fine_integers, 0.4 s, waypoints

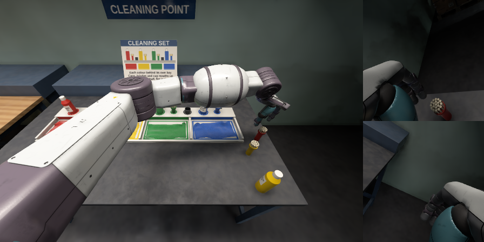R 424 -746 259, 0 0 -100, 98 -20 0, 56, tips 22 20 153, 30 96 155, 6 96 154. L 653 -405 178, -1 0 -100, -49 87 0, 61, tips 21 -17 153, 30 -99 155, 6 -99 155. Base. Head 0 46. Camera 200 0 636, 70 0 -72, 0 -100 0
42374,-74637,25921,-24317,-19877,1,5576,2176,1980,15308,2975,9603,15455,573,9588,15398,65333,-40457,17844,7886,-30339,-30,6139,2104,-1684,15339,2975,-9859,15470,579,-9866,15453,0,0,0,-8,7986

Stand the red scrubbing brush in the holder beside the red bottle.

42324,-74637,25907,-24317,-19880,-25,5547,2184,2005,15309,3001,9546,15455,576,9590,15393,65043,-44718,17029,7331,-30547,148,6057,2095,-1687,15337,2978,-9916,15467,576,-9937,15451,-4,10,0,9,7986
